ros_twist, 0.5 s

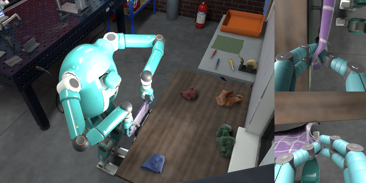R 341 -185 861, 1 0 -100, -4 -100 0, 0, tips 0 -6 142, 12 6 145, -12 5 144. L 340 104 862, 0 0 -100, -100 1 0, 0, tips 0 5 142, 12 -8 145, -12 -8 145. Base. Camera 806 -933 2078, -33 63 -70, 91 42 -4

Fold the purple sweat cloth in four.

right_twist: {linear: {x: 0.047, y: 0.023, z: -0.010}, angular: {x: 0.00, y: 0.00, z: 0.00}}
right_gripper: {position: 0.000}
right_thumb: {thumb_x: 0.000, thumb_y: 0.000, thumb_z: 0.000}
right_index: {index_x: 0.000, index_y: 0.000, index_z: 0.000}
right_middle: {middle_x: 0.000, middle_y: 0.000, middle_z: 0.000}
left_twist: {linear: {x: 0.048, y: 0.023, z: -0.010}, angular: {x: 0.00, y: 0.00, z: 0.00}}
left_gripper: {position: 0.000}
left_thumb: {thumb_x: 0.000, thumb_y: 0.000, thumb_z: 0.000}
left_index: {index_x: 0.000, index_y: 0.000, index_z: 0.000}
left_middle: {middle_x: 0.000, middle_y: 0.000, middle_z: 0.000}
cmd_vel: {linear: {x: 0.000, y: 0.000}, angular: {z: 0.000}}
